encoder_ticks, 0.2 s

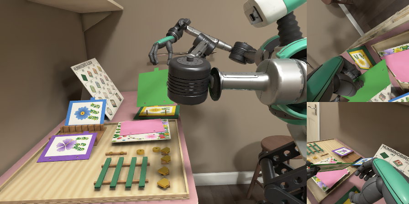R joints 103 64 -60 89 115 -73 -5, 582 -234 255, -7 40 -92, 79 59 20, 43, tips 15 17 124, 21 75 125, 4 75 125, -12 76 122, -27 79 110. L joints 110 25 -78 119 60 -71 -54, 510 -88 189, 92 -8 -37, 31 73 61, 0, tips 17 -41 124, 22 -52 125, 5 -50 125, -12 -49 121, -27 -48 108. Torso joints 131. Base. Camera 262 896 385, 30 -92 -26, -95 -30 -7
3221,2776,1368,3056,3360,1222,1988,43,15,17,124,21,75,125,4,75,125,-12,76,122,-27,79,110,3298,2331,1155,3404,2730,1244,1436,0,17,-41,124,22,-52,125,5,-50,125,-12,-49,121,-27,-48,108,131,0,0,2048

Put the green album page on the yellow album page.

3196,2757,1381,3024,3414,1214,1933,36,16,24,123,21,71,124,4,74,125,-12,74,122,-27,76,110,3265,2381,1180,3411,2807,1329,1330,0,18,-76,104,19,-32,114,5,-34,116,-13,-48,120,-27,-47,109,131,0,0,2048
